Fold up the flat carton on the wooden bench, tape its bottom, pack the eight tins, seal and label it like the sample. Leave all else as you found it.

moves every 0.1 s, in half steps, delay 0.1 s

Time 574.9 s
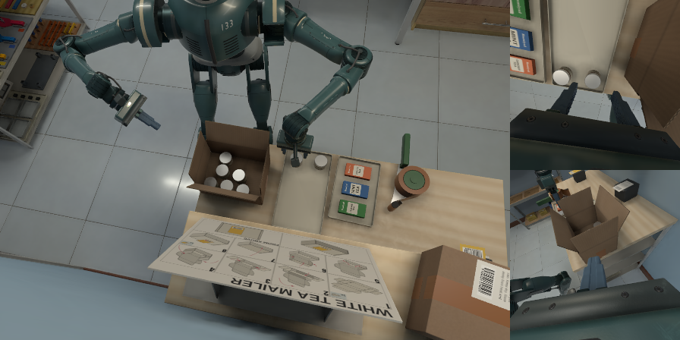C568 R402744388572558462453499412000e315732465 L517775374505600506403503526062e563719426

L508572540
L502526515503498503500
L499502502
hold
L500504500
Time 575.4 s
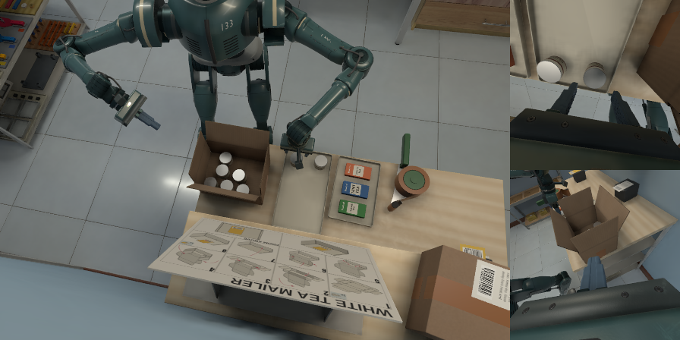C568 R402744388572558462453499412000e315732465 L519787381503599513403500522062e566725430

L503528497
L505554495
L505558495
L502546499500500500480
L500526500
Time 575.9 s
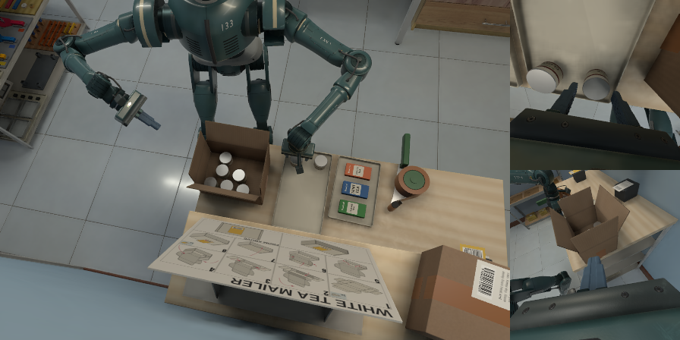C568 R402744388572558462453500412000e315732465 L520797380503599514403500522061e565728429

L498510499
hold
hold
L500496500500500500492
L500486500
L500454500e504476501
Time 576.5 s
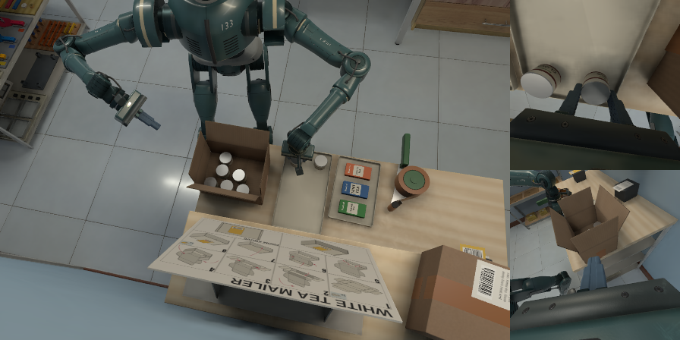C568 R402744388572558462453499412000e315732465 L520799380503599514403500522047e565729429

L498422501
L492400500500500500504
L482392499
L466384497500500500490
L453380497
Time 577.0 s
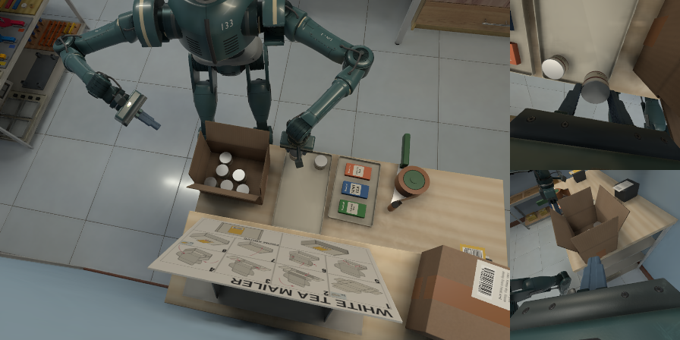C568 R402744388572558462453499412000e315732465 L518779380503599513402500522048e565722429

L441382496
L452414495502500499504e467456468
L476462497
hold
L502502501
